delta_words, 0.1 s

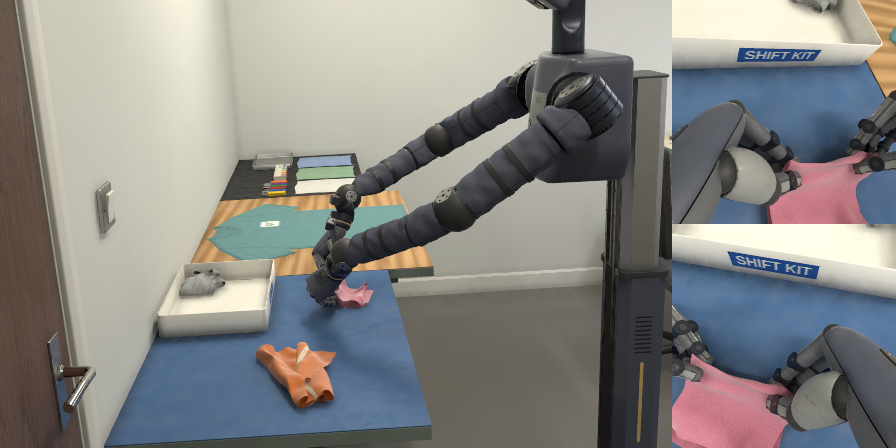R -43 701 2058, 27 81 -52, -93 36 8, 0, tips 17 36 125, 23 52 126, 3 50 126, -13 47 122, -28 49 109. L -52 700 1960, 29 59 76, 93 -36 -7, 0, tips 15 -35 126, 20 -51 126, 4 -49 127, -12 -47 121, -27 -49 109. Base. Camera 748, -1 26 97, 100 6 0

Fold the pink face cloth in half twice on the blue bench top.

R left 7 down 6 away 1 tipnear 1 cw 1 tipright 1t501519493i498488495m501494497r500500500l500501500 L left 8 down 4 tipnear 1 cw 1 tipright 1 close 1t502477492i499513495m501507496r500499500l500499500 B500500500
